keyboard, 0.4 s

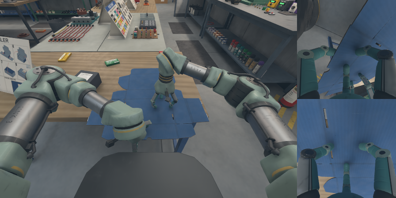R 73 473 429, -1 100 -1, -89 0 46, 72, tips 0 -44 147, 38 22 147, -38 22 147. L -54 486 264, -1 92 38, -88 -19 43, 48, tips 0 32 134, 28 -17 134, -27 -16 133. Base. Head 0 46. Camera 490, 0 72 69, 100 0 0

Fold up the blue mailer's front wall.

R> z4 thumb 0 -1 0 index 0 1 1 L> a1 r38 w28 k6 x11 thumb 0 0 -2 index -1 1 -2
